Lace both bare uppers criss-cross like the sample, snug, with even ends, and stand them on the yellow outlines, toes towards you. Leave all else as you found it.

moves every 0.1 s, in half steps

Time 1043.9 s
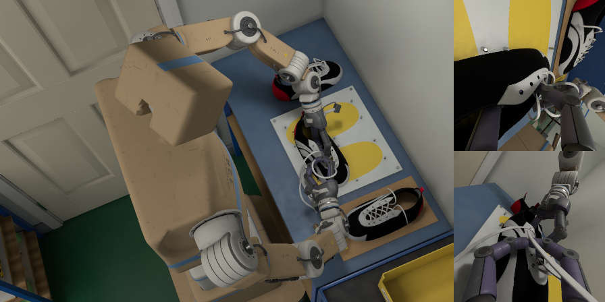C565 R519898421484505599573433515000t500492631i500505631e502843328 L525903427522572434537431437015t500516646i500485647e467812481

hold
L497496501
L497494501t500496500i500505500
hold
Lt500496500i500505500
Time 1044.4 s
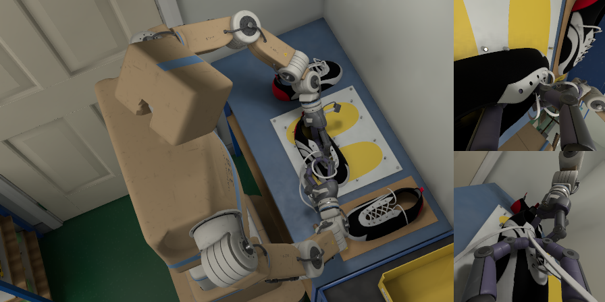C565 R519898421484505599573433515000t500492631i500505631e502843328 L525902428522572434537431437008t500513646i500488647e467812481

Lt500496501i500506500
Lt500496501i500505500
Lt500495500i500506500
Lt500494500i500506500
Lt500493499i500507499
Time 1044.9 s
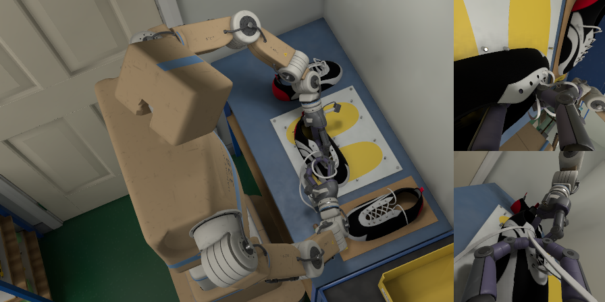C565 R519898421484505599573433515000t500492631i500505631e502843328 L525902428522572434537431437000t500509648i500492648e467812481

Lt500495499i500507499
Lt500489495i500515493
Lt500481490i500526486
Lt500475486i500533479
hold
Lt500479488i500530481
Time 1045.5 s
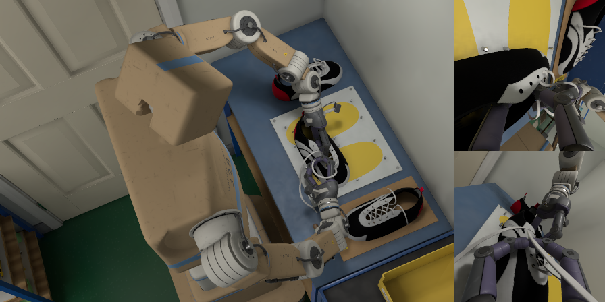C565 R519898421484505599573433515000t500492631i500505631e502843328 L525902428522572434537431437000t500506647i500496647e467812481

hold
hold
Li500530481
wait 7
L497498501
L499498502
L499498502
hold
hold
hold
hold
hold
hold
Rt500505496i500492494
Rt500500498i500499497
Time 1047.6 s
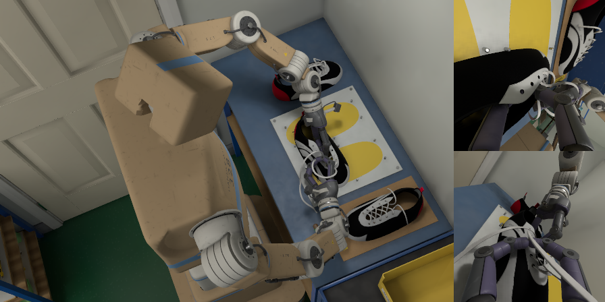C565 R519898421484505599573433515000t500492631i500505631e502843328 L525902428522572434537431437000t500506647i500496647e467812481

Rt500494499i500508499
Rt500492500i500510500
Rt500493500i500510500
Ri500506500
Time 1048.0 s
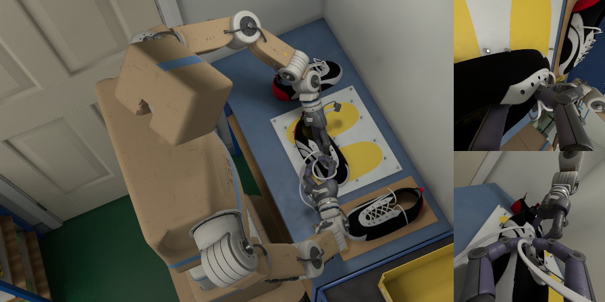C565 R519898421484505599573433515012t500485630i500513631e502843328 L525902428522572434537431437000t500506647i500496647e467812481

Rt500499500i500502500
hold
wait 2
R496494495496502500500
R494492491491502499500
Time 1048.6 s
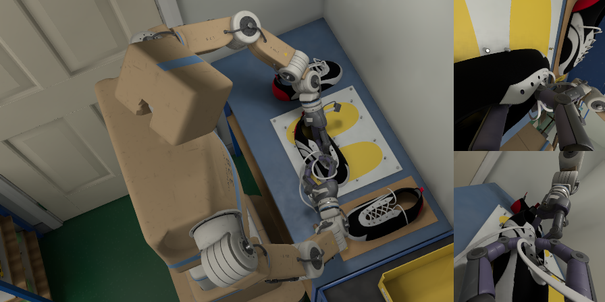C565 R519898421484505599573433516016t500484630i500516631e503843326 L525902428522572434537431437000t500506647i500496647e467812481

R492492486488504497500
R494492487486504496500
R491494488485504498500
R492492490487504499500
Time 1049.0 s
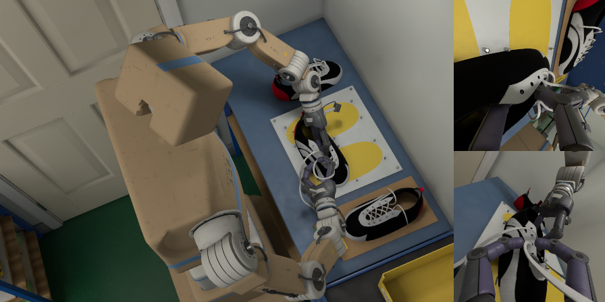C565 R518898419487516598572434520016t500484630i500516631e503844315 L525902428522572434537431437000t500506647i500496647e467812481

R490494489488504500500
R490494489489502498500e508494472
R490494489489504498500
R490494489488504500500
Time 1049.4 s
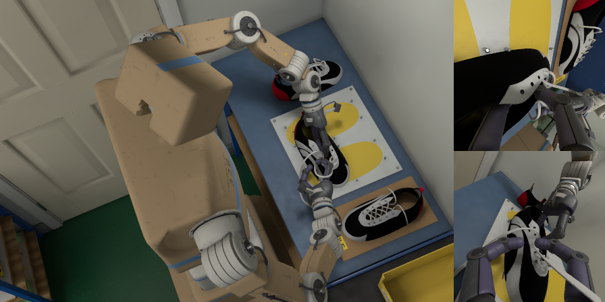C565 R516897417490524596572435524016t500484630i500516631e503844308 L525902428522572434537431437000t500506647i500496647e467812481

R490496489488504500500
R490496489488504500500
R492496490491504499500
R492496490491504499500
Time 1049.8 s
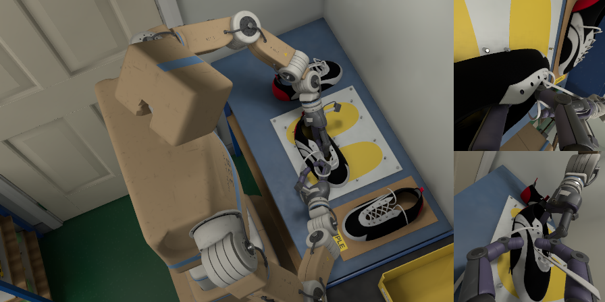C565 R515897414493532594573438527016t500484630i500516631e503843303 L525902428522572434537431437000t500506647i500496647e467812481

R491496492491504499500
R489496491490504501500
R490496489492504502500
R490496489492504502500
